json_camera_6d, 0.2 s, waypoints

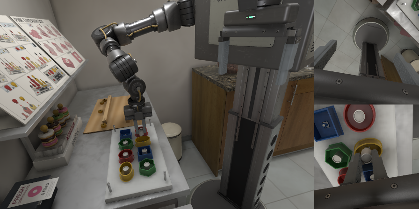R -71 113 736, 8 89 44, 98 -15 13, 20. L 193 -67 355, 8 90 44, -61 -30 73, 110. Base. Camera 506, -8 -90 -44
{"right": {"position": [-0.071, 0.113, 0.736], "rotation": [-0.184, -0.422, 0.888, 0.980, -0.152, 0.131], "gripper": 0.020}, "left": {"position": [0.193, -0.067, 0.355], "rotation": [-0.788, 0.328, -0.521, -0.610, -0.301, 0.733], "gripper": 0.110}, "base": [0.000, 0.000, 0.000]}

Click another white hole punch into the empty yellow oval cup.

{"right": {"position": [-0.068, 0.127, 0.732], "rotation": [-0.181, -0.418, 0.890, 0.980, -0.151, 0.128], "gripper": 0.000}, "left": {"position": [0.193, -0.068, 0.356], "rotation": [-0.788, 0.327, -0.521, -0.610, -0.301, 0.733], "gripper": 0.110}, "base": [0.000, 0.000, -0.001]}
